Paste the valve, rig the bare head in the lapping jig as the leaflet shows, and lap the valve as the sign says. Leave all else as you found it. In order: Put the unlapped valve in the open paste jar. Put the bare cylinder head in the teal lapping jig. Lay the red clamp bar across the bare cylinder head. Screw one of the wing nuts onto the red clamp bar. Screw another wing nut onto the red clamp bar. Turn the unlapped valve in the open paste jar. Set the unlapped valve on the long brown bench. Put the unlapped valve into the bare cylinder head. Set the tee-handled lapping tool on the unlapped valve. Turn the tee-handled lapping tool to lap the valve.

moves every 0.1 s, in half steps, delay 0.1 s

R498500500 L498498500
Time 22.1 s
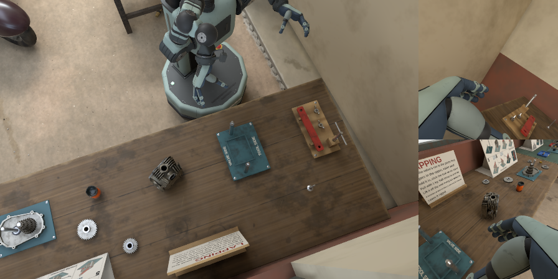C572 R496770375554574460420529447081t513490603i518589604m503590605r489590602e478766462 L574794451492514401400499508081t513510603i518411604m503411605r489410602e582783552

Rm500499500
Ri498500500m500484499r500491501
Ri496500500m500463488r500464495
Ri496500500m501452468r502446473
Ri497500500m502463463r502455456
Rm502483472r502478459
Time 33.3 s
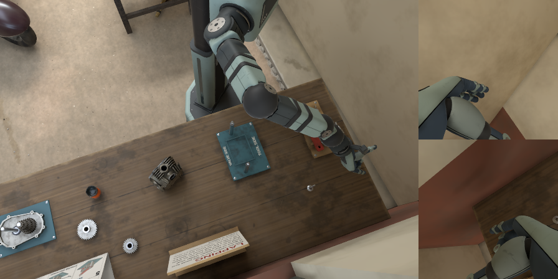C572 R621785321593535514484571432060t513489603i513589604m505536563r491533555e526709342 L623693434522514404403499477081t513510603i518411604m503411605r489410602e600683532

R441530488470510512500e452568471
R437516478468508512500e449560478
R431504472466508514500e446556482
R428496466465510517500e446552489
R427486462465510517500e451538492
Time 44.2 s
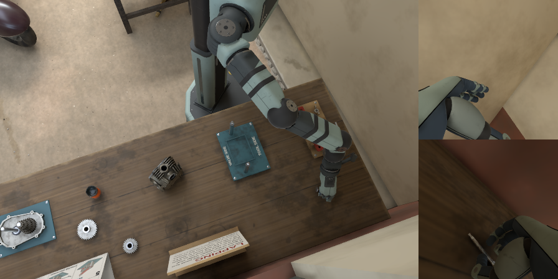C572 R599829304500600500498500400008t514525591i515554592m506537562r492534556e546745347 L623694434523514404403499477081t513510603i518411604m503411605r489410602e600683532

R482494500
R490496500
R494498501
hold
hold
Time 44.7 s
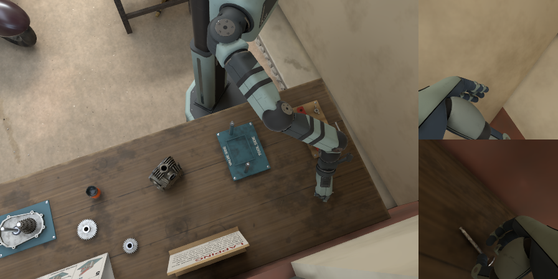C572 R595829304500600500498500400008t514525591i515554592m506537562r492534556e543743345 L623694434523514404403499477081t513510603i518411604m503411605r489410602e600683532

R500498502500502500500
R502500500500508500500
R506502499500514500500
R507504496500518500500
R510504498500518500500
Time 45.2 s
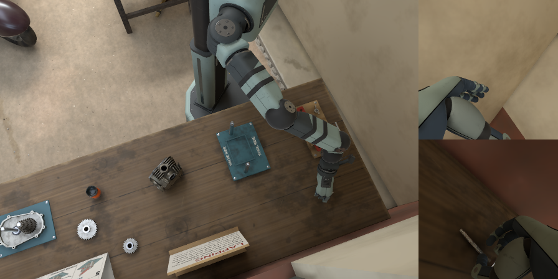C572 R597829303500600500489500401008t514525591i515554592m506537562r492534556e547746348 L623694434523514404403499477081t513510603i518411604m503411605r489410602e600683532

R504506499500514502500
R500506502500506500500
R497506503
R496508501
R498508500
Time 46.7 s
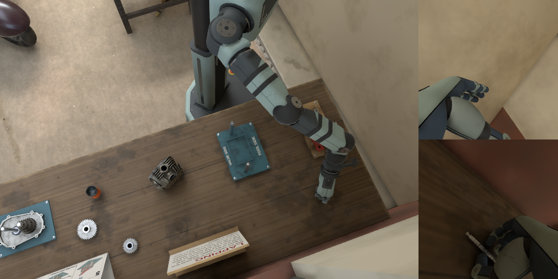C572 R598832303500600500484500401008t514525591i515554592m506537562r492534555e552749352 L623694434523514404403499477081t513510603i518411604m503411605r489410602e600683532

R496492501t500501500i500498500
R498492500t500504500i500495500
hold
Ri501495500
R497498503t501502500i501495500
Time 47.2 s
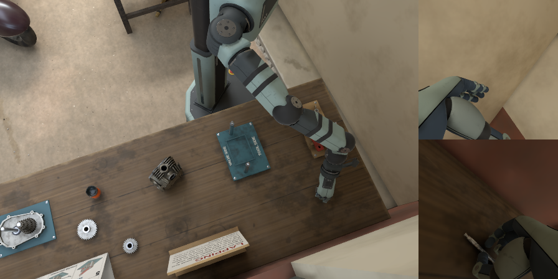C572 R597831303500600500483500401003t514528591i515550592m506537562r492534556e551748352 L623694434523514404403499477081t513510603i518411604m503411605r489410602e600683532

Ri501495500
Rt500503500i500495500
Rt500504500
Rt500504499
Rt500501498i500498498
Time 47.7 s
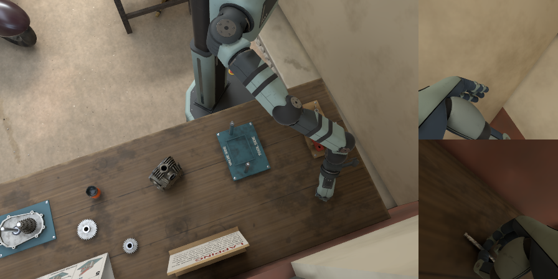C572 R597831303500600500484500401000t515531591i516544593m506537562r492534556e551748352 L623694434523514404403499477081t513510603i518411604m503411605r489410602e600683532

R499498502t500503497i501495496m500500498r500500498
R499492502m500500497
R498486500i501495498r500500497
R496476501t501504499m500500497
R497468503m500500497r500500498
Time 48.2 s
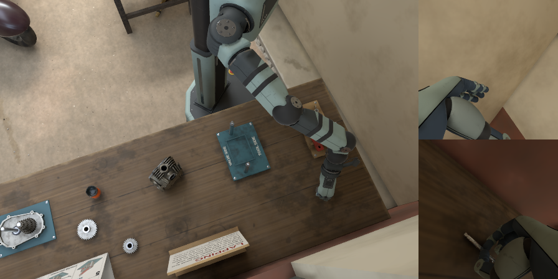C572 R597829303500600500484500401000t514531590i516543592m506537560r492534553e551747351 L623694434523514404403499477081t513510603i518411604m503411605r489410602e600683532

R499458502i501496497r500500498
R498456500
R498460500m500500497r500500498
R499470502
R499482502t500504498r500500498
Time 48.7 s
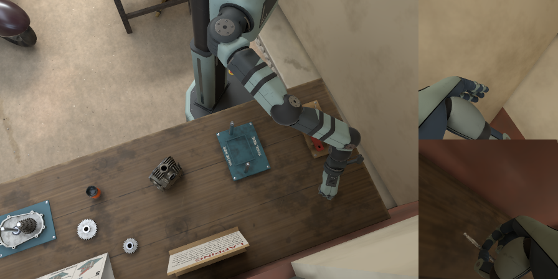C572 R597819303500600500484500401000t515531591i516543592m506537555r492534550e549740349 L623694434523514404403499477081t513510603i518411604m503411605r489410602e600683532

Rm500500498r500501498
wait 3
Rm500501499r500501499
R496500501
hold
R496498501
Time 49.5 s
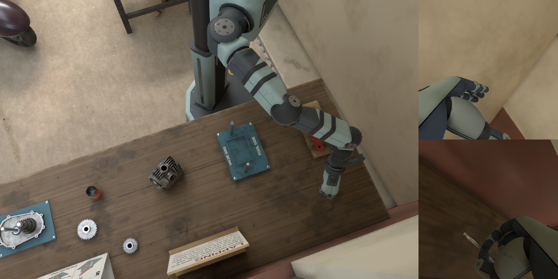C572 R597818303500600500484500401000t515531590i516543592m506538553r492535548e549740349 L623694434523514404403499477081t513510603i518411604m503411605r489410602e600683532

hold
hold
R495496505501494498500
R494492510502488493500
R490488519503480487500
R488486526504474484500
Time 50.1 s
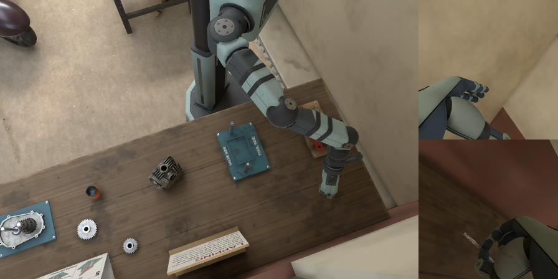C572 R597818304503600501489501401000t515531590i516543592m506538552r492536547e545738346 L624694434522514404403499477081t513510603i518411604m503411605r489410602e600683532

R489484530508470482500
R491484531510468481500
R491486531510468481500
R491486531508468484500
R491486529508468484500
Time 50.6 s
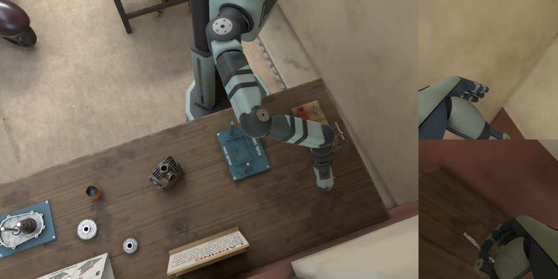C572 R595814312517598510517507402000t515531590i516543592m506538552r492536547e526733337 L623694434522514404403499477081t513510603i518411604m503411605r489410602e600683532

R490486527508472484500
R493490522505478488500
R496492516504486491500
hold
R499496502
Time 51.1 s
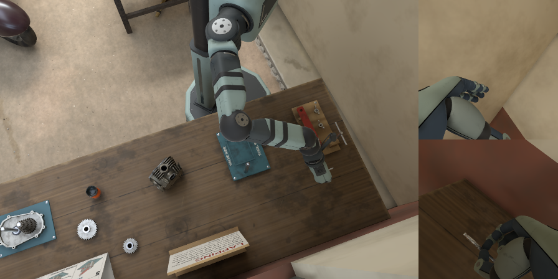C572 R594812317525595519537509408000t515531590i516543592m506538552r492536547e512733334 L623693433523514404403499477081t513510603i518411604m503411605r489410602e600683532

hold
hold
R499498502
B499497495
B497492486
B495486474
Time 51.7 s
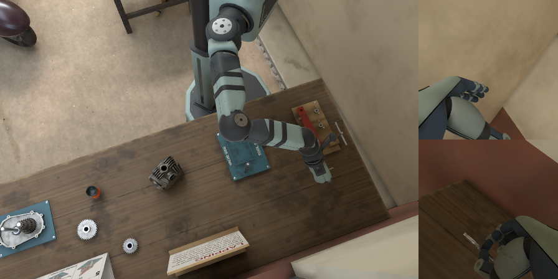C572 R593812317525595519537509407000t515531590i516543592m506538552r492536547e510733334 L623694433522514404403499478081t513510603i518411604m503411605r489410602e600683532

B493481464
B491475454
B489470445
B487466437
B485463431
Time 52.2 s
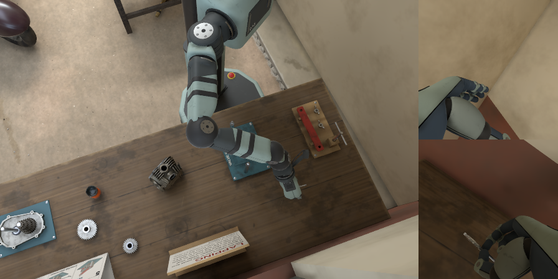C572 R558812298528595515521509403000t515531590i516543592m506538552r492536547e474733329 L606694408506514401400499494081t513510603i518411604m503411605r489410602e599683507

B483460425
B483458421
B482457418
B482456416
B481456416
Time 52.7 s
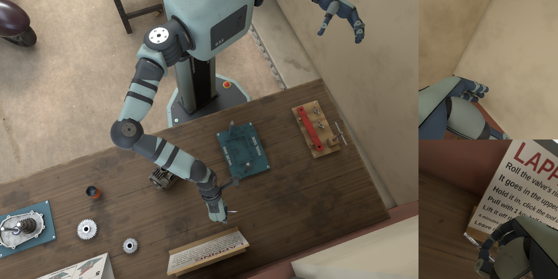C572 R491812281531595507493509401000t515531590i516543592m506538552r492536547e418733334 L568694373479514403402499521081t513510603i518411604m503411605r489410602e588683469

B482456418
B483458421
B484460425
B485463431
B487467438
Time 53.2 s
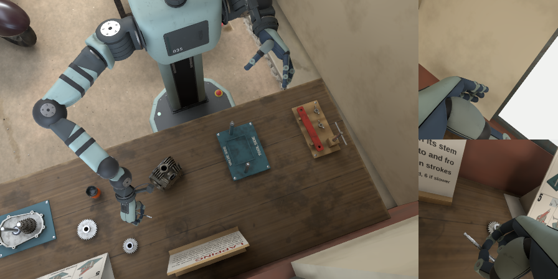C572 R427812282532595499468509406000t515531590i516543592m506538552r492536547e375733349 L525693351454515412411499546081t513510603i518411604m503411605r489410602e572683442

B489471446
B491476455
B493481465
B495487475
B497492486
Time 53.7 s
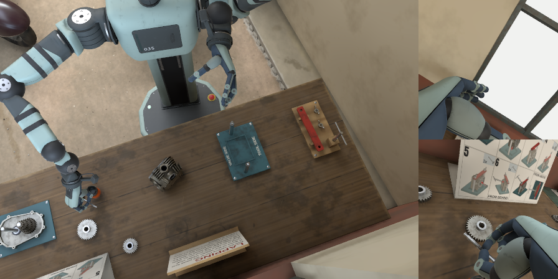C572 R383812293531595493451509413000t515531590i516543592m506538552r492536547e345733368 L492693343439515422421499561081t513510603i518411604m503411605r489410602e555683423

hold
hold
hold
Rt501504499r500501499
hold
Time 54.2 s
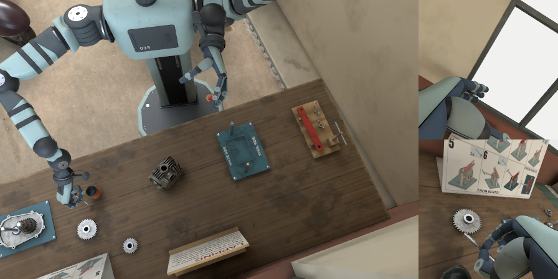C572 R378812295530595492449509414000t515531590i516543592m506538552r492536547e341733371 L488694342437514424423499563081t513510603i518411604m503411605r489410602e552683421

hold
hold
hold
hold
R505496505500496498500
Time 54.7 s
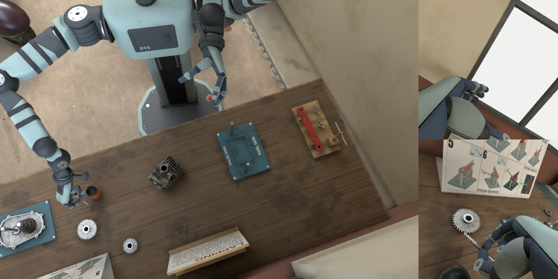C572 R377812295530595492449509414000t515531591i516543592m506538552r492537546e341733371 L488693342437514424423499563081t513510603i518411604m503411605r489410602e552683421

R508494508497488495500
R511492512494480491500
R514490515493472487500
R519486518492466485500
R521486518490464484500
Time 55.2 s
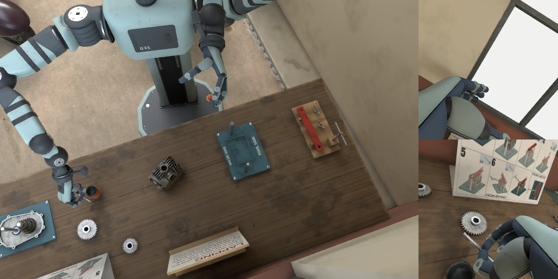C572 R380810297537593493461509408000t515530591i516543591m506538552r492537546e337734376 L488694342437514424423499563081t513510603i518411604m503411605r489410602e552683421

R523486517490466484500
R523488519492466483500
R523488519491466482500
R523488519489466482500
R521490518490474486500
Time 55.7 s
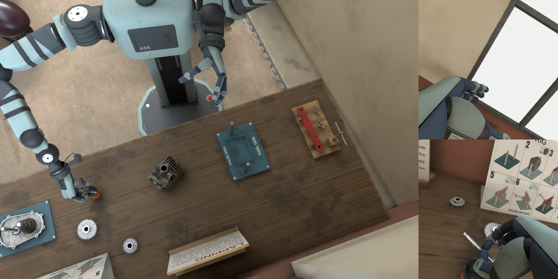C572 R386807301551586500493504400000t515530591i516543591m506538552r492537546e332735383 L488694342437514424423499563081t513510603i518411604m503411605r489410602e552683421

R515492513493482489500
R508494508
R503498505499498496500
R503498503
hold
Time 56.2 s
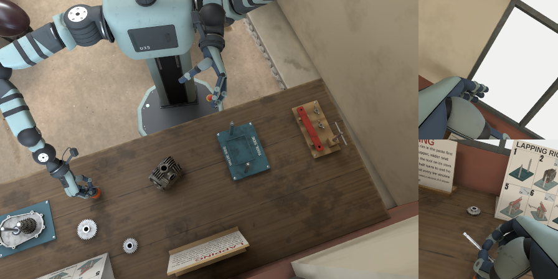C572 R389806304558582503507499400000t515530591i516543591m506538552r492537546e331737384 L488694342437514424423499563081t513510603i518411604m503411605r489410602e552683421

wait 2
R502498501
Rt501505497
R502500501
hold
R502498501
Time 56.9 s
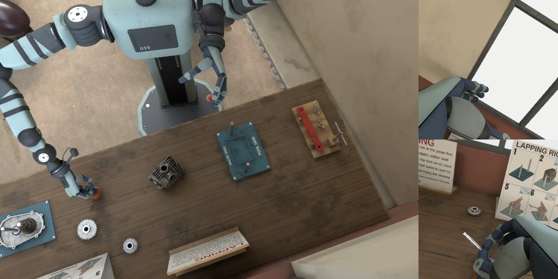C572 R390806304558581503507499400000t516531591i516543591m506538552r492537546e331737384 L488694342437514424423499563081t513510603i518411604m503411605r489410602e552683421

hold
R502502501
R502510501
R504520499
R507528496500498502500
R506530499
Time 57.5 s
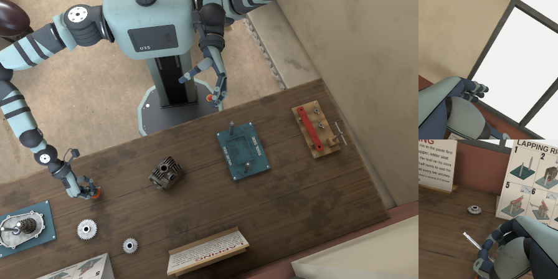C572 R390808303558581503507499400000t516531591i516543591m506538552r492537546e332737383 L488694342437514424423499563081t513510603i518411604m503411605r489410602e552683421

R504526501
R503522503
R502518501
R500512502
hold
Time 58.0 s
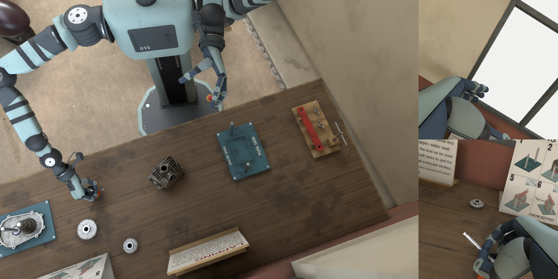C572 R391815303557582504508500400000t516531591i516543591m506538552r492537546e334740380 L488694342437514424423499563081t513510603i518411604m503411605r489410602e552683421

hold
hold
R500500502
R500502502
R500504502
R502504501
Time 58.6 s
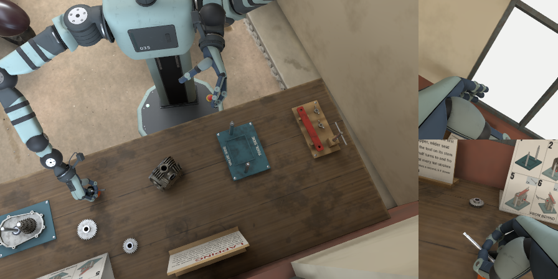C572 R391816303557582504508500400000t516531591i516543591m506538552r492537546e334740379 L488694342437514424423499563081t513510603i518411604m503411605r489410602e552683421

R502506501
hold
R501504504
R501504504
R500504502
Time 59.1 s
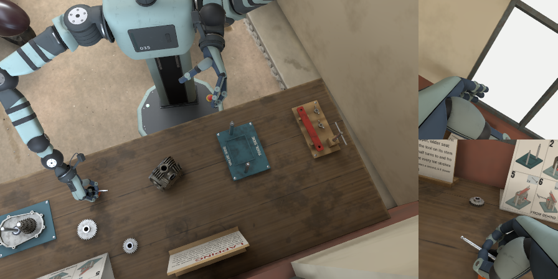C572 R391818303557582504508500400000t516531591i516543591m506538552r492537546e335741379 L488694342437514424423499563081t513510603i518411604m503411605r489410602e552683421

R500498502
hold
hold
hold
hold
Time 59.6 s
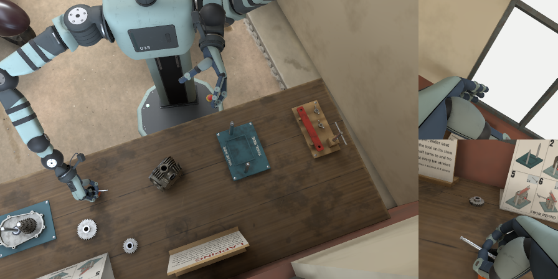C572 R391818303557582504508500400000t516531591i516543591m506538552r492537546e335741379 L488694342437514424423499563081t513510603i518411604m503411605r489410602e552683421

hold
R500496502t499503498i500498499
R500492502t500501500i500499500
R503492503499500504500t500499500i500501500
R507494502498500509500
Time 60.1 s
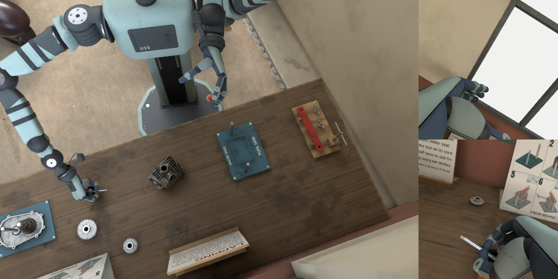C572 R391817303557582504508500400000t516531591i516544592m506538552r492537546e334740379 L488694342437514424423499563081t513510603i518411604m503411605r489410602e552683421

R513496503498500517500t500498500i500502500
R519498503498502525500t500497500i500506500m500499503r500499502
R521496503497502532500t499493500i499509500m500498506r500498505
R521496503498502533500t499495500m500498506r500498506
R519498503499500531500t499497500i499505500m500499506r500498506
